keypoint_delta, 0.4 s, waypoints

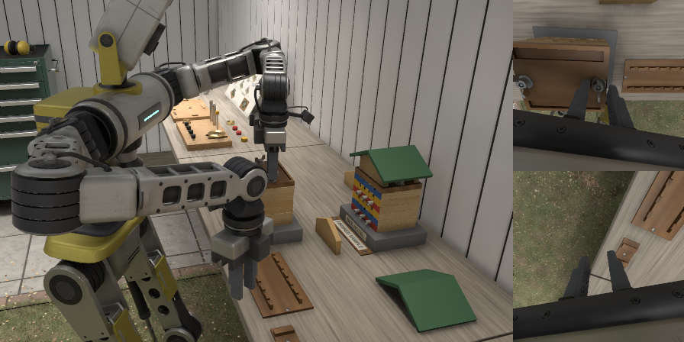R -15 534 695, 0 100 0, 60 0 80, 26. L 45 480 1070, 0 100 0, 7 0 -100, 26. Base. Camera 666, 1 41 91, 100 -1 0

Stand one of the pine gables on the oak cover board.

R500500500500500500500500500 L501476500500500500499500500 B500500500
